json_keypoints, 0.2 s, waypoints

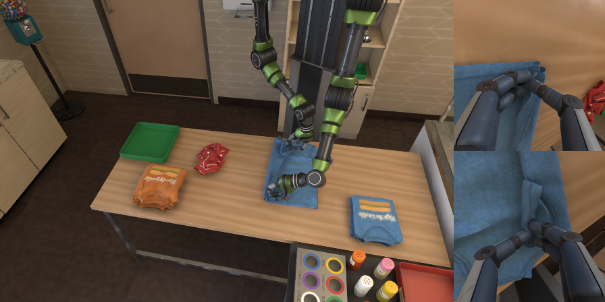R 214 93 37, 21 -39 -90, 16 -89 42, 0, tips 0 -4 141, 12 6 144, -12 7 144. L 513 179 24, 23 -44 -87, 40 -77 50, 0, tips 0 4 141, 12 -6 144, -12 -5 144. Base. Camera 1213 594 1190, -49 -48 -73, -65 76 -6
{"right": {"points": [189.4, 139.4, 144.6, 212.5, 101.7, 32.6, 215.8, 83.9, 41.0], "thumb": [0.0, -4.4, 140.7], "index": [11.5, 6.0, 144.3], "middle": [-11.5, 6.6, 144.0]}, "left": {"points": [485.1, 231.5, 128.1, 517.1, 171.1, 28.9, 509.0, 186.4, 19.0], "thumb": [0.0, 3.9, 140.7], "index": [11.5, -6.1, 144.2], "middle": [-11.5, -5.4, 144.1]}, "base": [0.0, 0.0, 0.000]}

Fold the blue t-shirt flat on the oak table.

{"right": {"points": [189.9, 139.1, 145.4, 211.2, 103.8, 32.2, 214.6, 85.8, 40.3], "thumb": [0.0, -0.9, 139.1], "index": [11.5, 2.0, 142.2], "middle": [-11.5, 2.1, 142.0]}, "left": {"points": [485.2, 232.8, 131.1, 515.5, 174.5, 30.2, 507.2, 190.0, 20.7], "thumb": [0.0, 0.9, 139.7], "index": [11.5, -2.1, 142.3], "middle": [-11.5, -2.5, 142.1]}, "base": [0.0, -0.1, 0.000]}
